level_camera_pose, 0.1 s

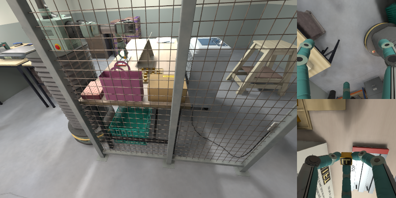R -271 460 1294, 12 99 1, -81 10 58, 21, tips 0 -21 146, 18 10 145, -11 7 143. L -1071 310 1575, 0 100 0, 99 0 -17, 142, tips 0 82 147, 71 -41 147, -71 -41 147. Base. Camera 579, -3 63 78, 100 5 0
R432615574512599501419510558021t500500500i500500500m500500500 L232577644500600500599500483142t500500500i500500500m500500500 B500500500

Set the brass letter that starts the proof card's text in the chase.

R423625585512599501420509559006t500515493i485483488m505497497
